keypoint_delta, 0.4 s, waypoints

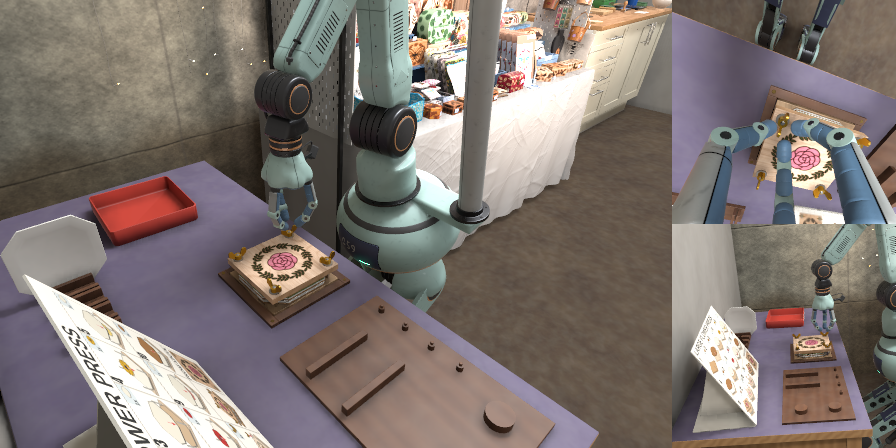R -88 474 741, -1 100 0, 51 1 -86, 19, tips 0 -18 146, 15 9 146, -14 8 146. Base. Camera 560, 1 54 84, 100 -1 0

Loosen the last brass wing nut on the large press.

R490500450536500507464500493t500499500i500500500m499500500 B499500500
